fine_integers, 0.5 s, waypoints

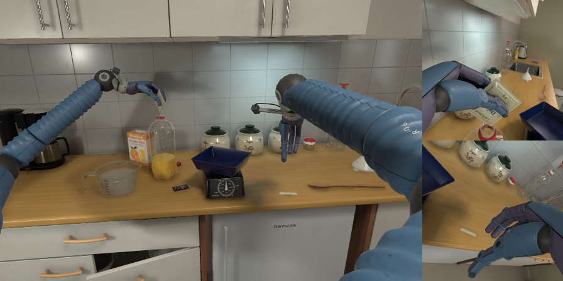R 841 226 1113, 0 0 -100, 84 55 0, 60, tips 15 4 143, 23 79 142, 6 79 142, -11 79 137. L 627 704 1238, 37 -72 -59, -93 -27 -25, 3, tips 15 -34 144, 22 -52 141, 6 -52 142, -10 -54 137. Camera 214 -285 1412, 53 79 -31, 83 -56 -2
84084,22573,111266,-14913,-27605,-20,6004,1509,388,14332,2287,7885,14224,616,7899,14209,-1076,7914,13748,62689,70395,123830,19227,-16374,11930,304,1532,-3395,14421,2226,-5199,14141,585,-5198,14157,-1034,-5369,13684

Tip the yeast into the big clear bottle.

84115,22513,111262,-14917,-27598,-21,6050,1501,376,14348,2284,7903,14225,611,7888,14204,-1073,7860,13752,62682,71097,123862,18457,-15248,12633,0,1645,-5041,14222,2123,-4359,13768,571,-4819,14004,-1022,-5343,13687
